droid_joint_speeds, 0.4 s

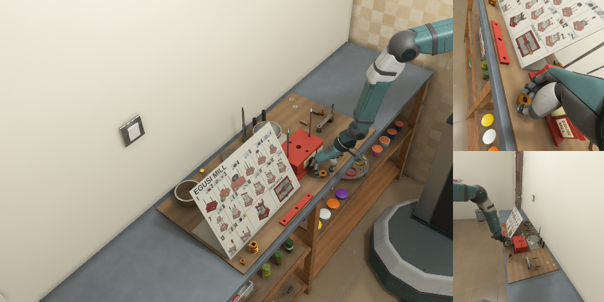R joints 48 94 76 -27 0, 436 -398 36, 0 0 -100, 67 -75 0, 23, tips 17 27 124, 25 65 126, 6 65 125. Torso joints 965. Base. Camera 1493 189 1378, -48 -51 -71, -67 74 -8

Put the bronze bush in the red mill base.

[0.00, -0.05, 0.06, -0.01, 0.00, 0.91, 0.000, 0.000, 0.000, 0.000, 0.000, 0.000, 0.000, 0.000, 0.000, 0.001, 0.000, 0.000, 0.000]
